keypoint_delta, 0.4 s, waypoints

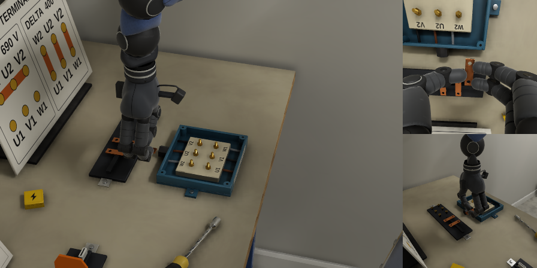R -103 854 1074, 0 100 1, -25 1 -97, 8, tips 0 -17 159, 15 14 160, -15 14 160. Base. Camera 1718, 1 60 80, 100 -2 0

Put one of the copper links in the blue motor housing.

R584488498501499492505499507t500504498i500497499m500497499 B500500500
